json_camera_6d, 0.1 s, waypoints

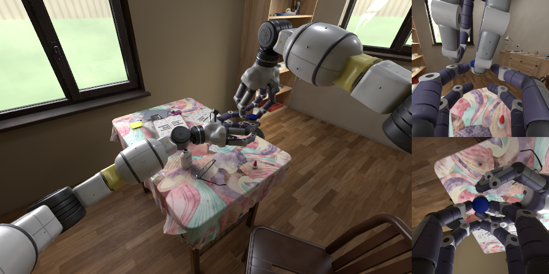R 208 -119 874, -8 69 72, -94 20 -29, 38, tips 30 -31 234, 29 33 235, -29 9 228, -29 -11 227. L 210 -54 881, 95 -18 26, 31 55 -78, 56, tips 29 40 234, 29 -42 235, -29 -32 233, -29 32 233. Camera 661, 0 -82 -57
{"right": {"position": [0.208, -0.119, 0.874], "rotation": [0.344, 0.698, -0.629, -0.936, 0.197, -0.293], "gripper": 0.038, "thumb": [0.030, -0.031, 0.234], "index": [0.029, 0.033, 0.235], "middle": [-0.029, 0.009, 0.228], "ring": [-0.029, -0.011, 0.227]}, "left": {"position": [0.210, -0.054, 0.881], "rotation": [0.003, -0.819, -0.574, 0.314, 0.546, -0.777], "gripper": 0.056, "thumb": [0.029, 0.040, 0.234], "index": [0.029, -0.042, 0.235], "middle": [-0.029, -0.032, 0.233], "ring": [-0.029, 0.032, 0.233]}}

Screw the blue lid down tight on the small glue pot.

{"right": {"position": [0.208, -0.117, 0.875], "rotation": [0.334, 0.695, -0.637, -0.940, 0.190, -0.285], "gripper": 0.023, "thumb": [0.030, 0.001, 0.221], "index": [0.026, -0.013, 0.215], "middle": [-0.029, -0.012, 0.216], "ring": [-0.029, 0.010, 0.217]}, "left": {"position": [0.182, -0.048, 0.873], "rotation": [0.003, -0.819, -0.573, 0.314, 0.545, -0.777], "gripper": 0.056, "thumb": [0.029, 0.041, 0.235], "index": [0.029, -0.041, 0.235], "middle": [-0.029, -0.040, 0.234], "ring": [-0.029, 0.040, 0.234]}}
